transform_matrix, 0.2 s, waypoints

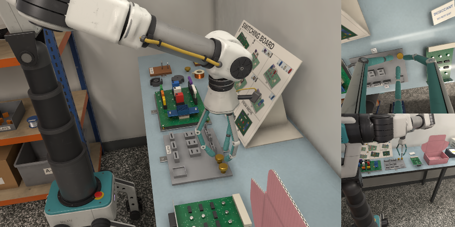R 553 -438 59, 0 0 -100, -65 -76 0, 34, tips 0 -23 199, 20 12 199, -21 12 200. Base. Camera 388 -1090 616, 5 84 -53, 99 -12 -9
matrix: 0.758 -0.652 -0.001 0.553 -0.652 -0.758 0.002 -0.438 -0.002 -0.001 -1.000 0.059; gripper: 0.034; thumb: 0.000 -0.023 0.199; index: 0.020 0.012 0.199; middle: -0.021 0.012 0.200
base: 0.000 0.000 0.000

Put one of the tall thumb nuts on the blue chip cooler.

matrix: 0.776 -0.631 0.003 0.554 -0.631 -0.776 -0.002 -0.446 0.004 -0.001 -1.000 0.042; gripper: 0.035; index: 0.021 0.012 0.199
